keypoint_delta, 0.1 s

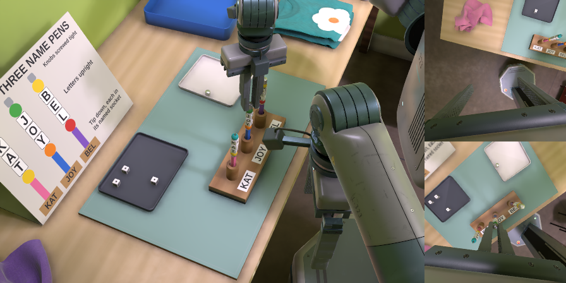R 85 900 861, 0 100 0, 94 0 33, 14. L 165 766 466, 0 100 0, 3 0 100, 128. Base. Camera 1098, 0 77 64, 100 0 0

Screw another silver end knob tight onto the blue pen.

R499500500504500521495500478 L500500500 B500500500
